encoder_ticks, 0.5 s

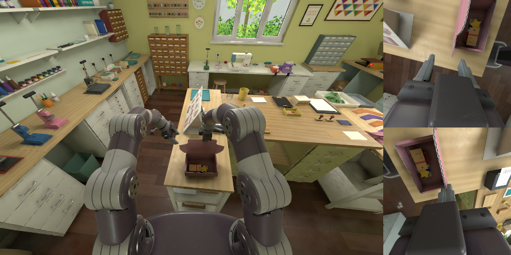R joints -13 33 12 87 -4 37 -72, 540 -85 241, 19 0 -98, 98 -3 19, 2. L joints 1 33 28 68 35 49 -117, 565 99 231, 13 -43 -89, -99 3 -15, 60. Torso joints 852. Base. Camera 26 1 851, 72 0 -70, 0 -100 0
1896,2419,2187,3040,2000,2471,1230,2,2055,2419,2370,2821,2444,2604,715,60,852,0,0,2048

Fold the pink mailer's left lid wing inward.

1886,2373,2212,3106,2004,2450,1237,0,2035,2504,2404,2773,2524,2556,651,60,852,0,0,2048
